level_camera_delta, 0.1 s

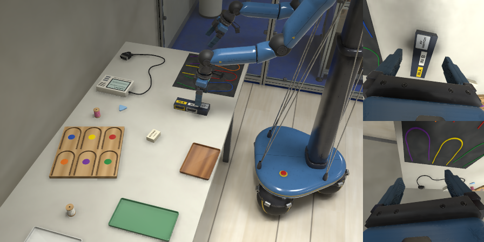R 143 1163 1931, -57 82 3, 7 8 -99, 94. L 84 1225 1512, -8 100 3, -32 0 -95, 94. Base. Camera 1311, -1 67 74, 100 1 0

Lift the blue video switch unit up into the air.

R500500500500500500500 L500503500500500500493
